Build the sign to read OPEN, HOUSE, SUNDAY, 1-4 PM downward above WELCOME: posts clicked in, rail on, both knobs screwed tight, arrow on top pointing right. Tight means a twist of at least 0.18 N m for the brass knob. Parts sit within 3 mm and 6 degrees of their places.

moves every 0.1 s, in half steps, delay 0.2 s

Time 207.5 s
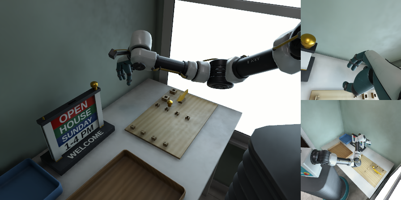C536 R484618449500600500452500587039t515520625i524574625m507573625r490540566l479539559e577589420

R575548536500536500500
R574546537500536500500
R574550539499536498500
R574550539499536498500
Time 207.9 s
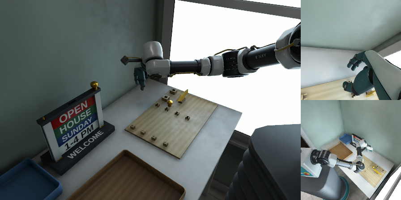C536 R500629457499600500476500597039t515520625i524574625m507573625r490540566l479539559e590581429

R574550537500534500500
R575552536500534500500
R574552539500536500500
R574552539502536499500
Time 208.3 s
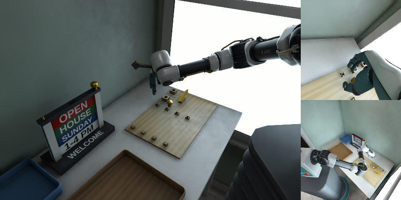C536 R516641466500600500502500600039t515520625i524574625m507573625r490540566l479539559e597575433

R571550536501534497500
R559542528500528500500
R545530520500520500500
R523512510502510499500
